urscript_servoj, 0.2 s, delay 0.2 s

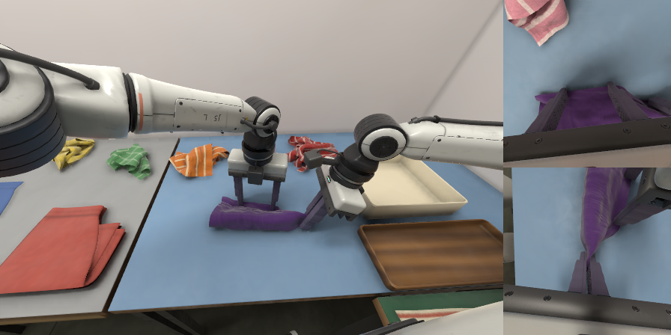R joints 96 71 -98 130 95 -73 -12, 353 -217 18, 5 25 -97, 94 -34 -4, 4. L joints 110 -15 -120 65 -55 69 44, 448 -116 13, 0 0 -100, -41 -91 0, 80. Torso joints 211. Base. Head -15 42. Camera 150 -22 427, 72 -19 -67, -26 -97 0
servoj([1.6677, 1.2463, -1.7064, 2.2750, 1.6578, -1.2712, -0.2095]) # right
rq_move(247) # right
servoj([1.9239, -0.2671, -2.0900, 1.1395, -0.9681, 1.2075, 0.7730]) # left
rq_move(96) # left
set_torso([0.211])
set_base([0.000, 0.000, 0.0000])
set_head([-0.2632, 0.7322])

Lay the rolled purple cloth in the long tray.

rq_move(249) # right
servoj([1.9508, -0.2524, -2.0654, 1.1409, -0.9587, 1.2397, 0.7408]) # left
set_base([0.000, 0.000, 0.0004])
set_head([-0.2643, 0.7322])
